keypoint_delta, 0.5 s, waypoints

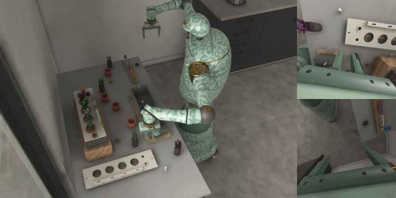R 25 1214 1857, 0 100 0, -98 0 -20, 110. L 8 1270 914, 1 100 0, -97 1 -23, 26. Base. Camera 1438, 0 72 69, 100 0 0

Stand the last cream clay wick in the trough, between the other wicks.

R500500500500499501500500499 L500500499501500501501500501 B483595473
